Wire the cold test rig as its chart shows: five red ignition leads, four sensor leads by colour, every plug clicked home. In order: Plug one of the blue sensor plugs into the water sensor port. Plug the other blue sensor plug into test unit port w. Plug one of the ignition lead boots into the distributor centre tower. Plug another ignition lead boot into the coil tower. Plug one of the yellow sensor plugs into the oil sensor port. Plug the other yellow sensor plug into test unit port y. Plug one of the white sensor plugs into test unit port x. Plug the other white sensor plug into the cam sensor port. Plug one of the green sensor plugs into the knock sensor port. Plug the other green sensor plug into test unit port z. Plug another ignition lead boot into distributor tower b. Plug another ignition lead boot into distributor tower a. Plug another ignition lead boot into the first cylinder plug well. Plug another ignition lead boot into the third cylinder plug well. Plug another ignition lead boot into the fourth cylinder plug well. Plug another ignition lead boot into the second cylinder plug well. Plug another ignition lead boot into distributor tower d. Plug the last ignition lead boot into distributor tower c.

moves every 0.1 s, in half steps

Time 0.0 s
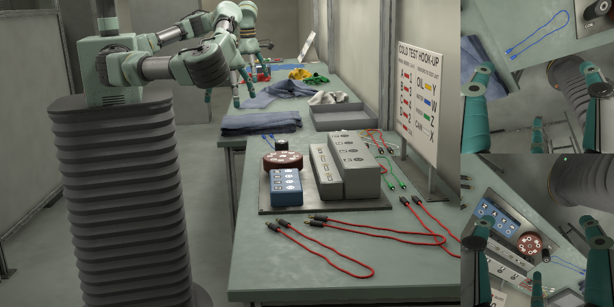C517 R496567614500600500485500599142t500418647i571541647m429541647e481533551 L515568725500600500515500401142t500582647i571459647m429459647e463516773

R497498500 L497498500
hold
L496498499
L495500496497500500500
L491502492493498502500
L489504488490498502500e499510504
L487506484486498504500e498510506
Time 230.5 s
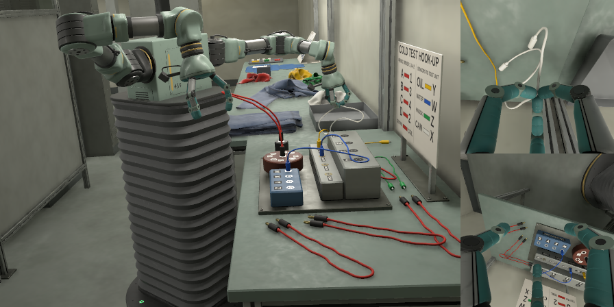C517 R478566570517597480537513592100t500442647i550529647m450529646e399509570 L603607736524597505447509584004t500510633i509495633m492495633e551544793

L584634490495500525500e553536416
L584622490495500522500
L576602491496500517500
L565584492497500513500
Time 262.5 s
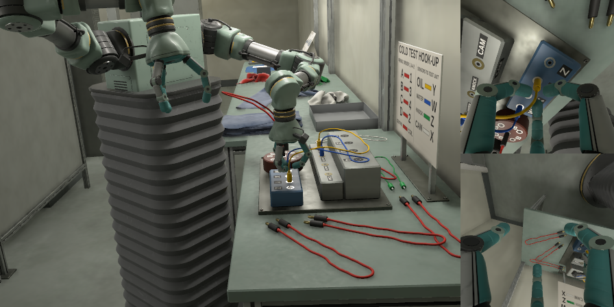C517 R467547510515597479542513590100t500442647i550529647m450529646e388490515 L532612577504600506444507418020t500518632i516491632m484491632e557551639

L505356507498492499500
L508344512497488497500m499500500
L516342519497482497500
L519344524495478496500
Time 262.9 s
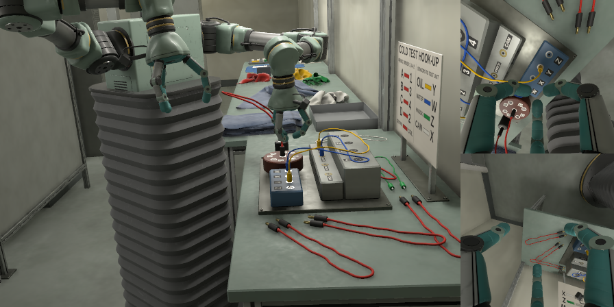C517 R467547510515597479542513590100t500442647i550529647m450529646e388490515 L533588578505600504448506415021t500519632i516490633m484491632e561532639

L525348532494474495500
L531354537492472494500
L539360546492468494500
L547370553490462494500
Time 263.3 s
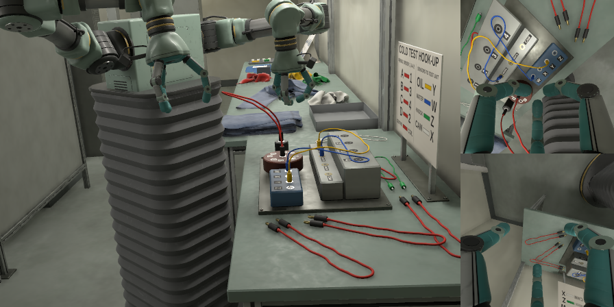C517 R467547510515597479542513590100t500442647i550529647m450529646e388490515 L537567582507600501460504408022t500519632i516490633m483491632e563512646

L555380559490458494500
L561394567487454494500
L567408573487452494500
L573426578484448494500
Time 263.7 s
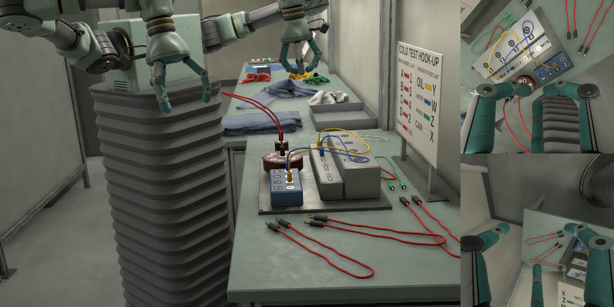C517 R467547510515597479542513590100t500442647i550529647m450529646e388490515 L548547593512599496486498401022t500519632i516490633m483491632e564498661

L575444579484446494500
L575464582481446494500
L573486581481444494500
L570508578478444495500
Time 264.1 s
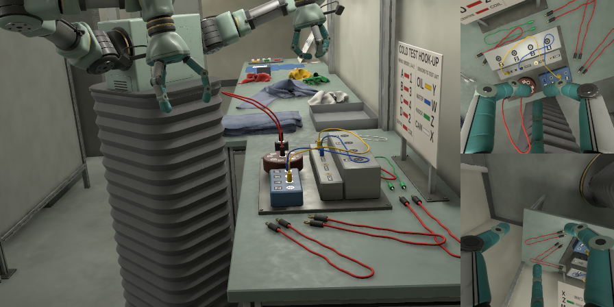C517 R468547510515597479542513590100t500442647i550529647m450529646e388491515 L558540603516598491512490401022t500519632i516490633m483491632e565496678

L558528565480448496500
L542540546484460497500
L522538527490474499500
hold
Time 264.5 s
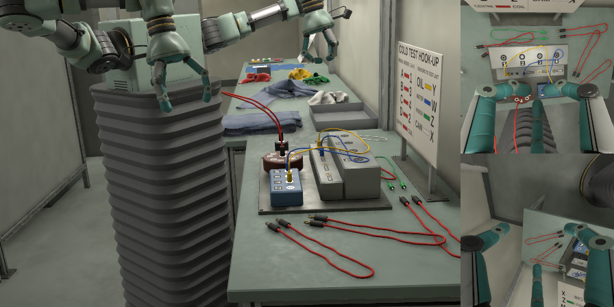C517 R468547510515597479542513590100t500442647i550529647m450529646e388491515 L568544613521597486538479410022t500519632i516490633m483491632e566502690

hold
hold
L497498500
hold
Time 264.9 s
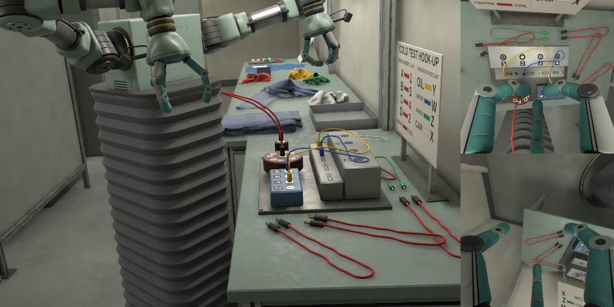C517 R468547510515597479542513590100t500442647i550529647m450529646e388490515 L569547614521597486541478411022t500519632i516490633m483491632e566503691

hold
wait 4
B500500505
B500500518
L497498503 B499500536
